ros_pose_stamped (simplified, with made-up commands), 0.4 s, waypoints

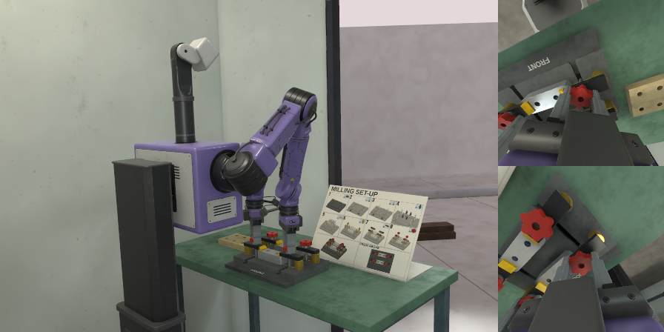R 391 -104 100, -1 1 -100, -53 -84 0, 38. L 391 65 101, 0 1 -100, 54 84 0, 38. Base. Camera -784 -1189 613, 67 73 -13, 73 -68 -4
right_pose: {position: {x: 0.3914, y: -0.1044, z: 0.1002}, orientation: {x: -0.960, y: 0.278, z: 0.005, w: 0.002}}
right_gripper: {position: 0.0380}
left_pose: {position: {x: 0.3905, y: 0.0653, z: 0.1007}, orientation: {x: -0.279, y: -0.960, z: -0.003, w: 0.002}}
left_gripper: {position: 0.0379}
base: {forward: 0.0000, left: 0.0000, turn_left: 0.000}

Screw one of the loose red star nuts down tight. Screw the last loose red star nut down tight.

right_pose: {position: {x: 0.3912, y: -0.1043, z: 0.1007}, orientation: {x: -0.868, y: 0.496, z: 0.000, w: 0.000}}
right_gripper: {position: 0.0560}
left_pose: {position: {x: 0.3902, y: 0.0658, z: 0.1015}, orientation: {x: -0.497, y: -0.868, z: 0.001, w: 0.003}}
left_gripper: {position: 0.0559}
